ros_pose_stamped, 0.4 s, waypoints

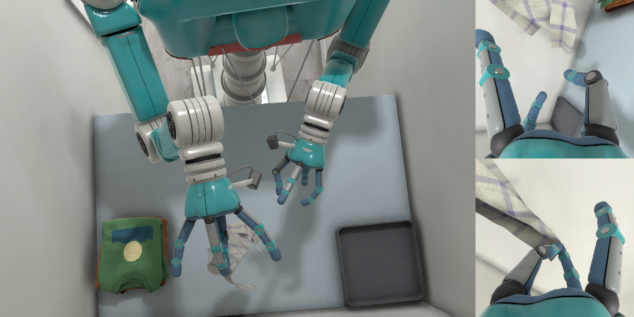R 557 -130 1347, 98 5 -18, 18 -16 97, 0, tips 0 6 120, 76 0 121, 0 9 127, -75 0 122. L 471 22 1097, 83 -42 -36, -52 -80 -28, 42, tips 0 28 123, 95 0 110, 0 -28 123, -96 0 109. Base. Camera 482 -100 1932, -13 2 -99, 16 99 0
right_pose: {position: {x: 0.5568, y: -0.1305, z: 1.3469}, orientation: {x: 0.574, y: 0.509, z: 0.501, w: 0.401}}
right_gripper: {position: 0.0000}
right_thumb: {thumb_x: 0.0000, thumb_y: 0.0057, thumb_z: 0.1200}
right_index: {index_x: 0.0760, index_y: 0.0000, index_z: 0.1214}
right_middle: {middle_x: 0.0000, middle_y: 0.0093, middle_z: 0.1267}
right_ring: {ring_x: -0.0755, ring_y: 0.0000, ring_z: 0.1216}
left_pose: {position: {x: 0.4713, y: 0.0225, z: 1.0967}, orientation: {x: 0.764, y: -0.311, z: 0.564, w: 0.043}}
left_gripper: {position: 0.0421}
left_thumb: {thumb_x: 0.0000, thumb_y: 0.0275, thumb_z: 0.1233}
left_index: {index_x: 0.0950, index_y: 0.0000, index_z: 0.1097}
left_middle: {middle_x: 0.0000, middle_y: -0.0280, middle_z: 0.1231}
left_ring: {ring_x: -0.0960, ring_y: 0.0000, ring_z: 0.1088}
base: {forward: 0.0000, left: 0.0000, turn_left: 0.000}

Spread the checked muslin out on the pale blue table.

right_pose: {position: {x: 0.5535, y: -0.1306, z: 1.3470}, orientation: {x: 0.558, y: 0.527, z: 0.513, w: 0.384}}
right_thumb: {thumb_x: 0.0000, thumb_y: 0.0327, thumb_z: 0.0917}
right_index: {index_x: 0.0758, index_y: 0.0000, index_z: 0.1215}
right_middle: {middle_x: 0.0000, middle_y: -0.0387, middle_z: 0.0702}
right_ring: {ring_x: -0.0763, ring_y: 0.0000, ring_z: 0.1211}
left_pose: {position: {x: 0.4685, y: 0.0231, z: 1.0976}, orientation: {x: 0.764, y: -0.308, z: 0.565, w: 0.055}}
left_gripper: {position: 0.0418}
left_thumb: {thumb_x: 0.0000, thumb_y: 0.0282, thumb_z: 0.1234}
left_index: {index_x: 0.0969, index_y: 0.0000, index_z: 0.1080}
left_middle: {middle_x: 0.0000, middle_y: -0.0279, middle_z: 0.1231}
left_ring: {ring_x: -0.0963, ring_y: 0.0000, ring_z: 0.1086}
